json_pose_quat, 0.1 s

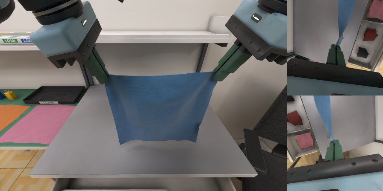R 482 -167 428, 28 20 -94, 96 -1 29, 2. L 480 90 422, 27 -20 -94, -96 0 -28, 2. Base. Head 0 36. Camera 243 0 542, 81 0 -59, 0 -100 0
{"right": {"position": [0.482, -0.167, 0.428], "rotation": [0.031, 0.687, 0.705, 0.175], "gripper": 0.002}, "left": {"position": [0.480, 0.090, 0.422], "rotation": [0.028, -0.686, 0.707, -0.171], "gripper": 0.002}, "base": [0.000, 0.000, 0.000], "head": [-0.001, 0.627]}

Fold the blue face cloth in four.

{"right": {"position": [0.475, -0.168, 0.417], "rotation": [0.029, 0.691, 0.703, 0.166], "gripper": 0.000}, "left": {"position": [0.473, 0.089, 0.411], "rotation": [0.026, -0.687, 0.707, -0.163], "gripper": 0.000}, "head": [-0.002, 0.630]}
